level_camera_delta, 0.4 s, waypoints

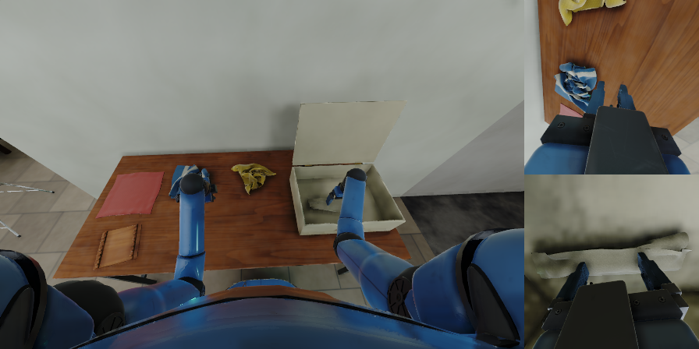R 397 824 435, -1 100 0, 100 1 9, 92. L -228 681 395, -1 93 37, 21 37 -91, 27. Base. Camera 874, 0 80 60, 100 0 0

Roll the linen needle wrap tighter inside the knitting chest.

R500501499499500500500 L500499500500500500500 B500500500
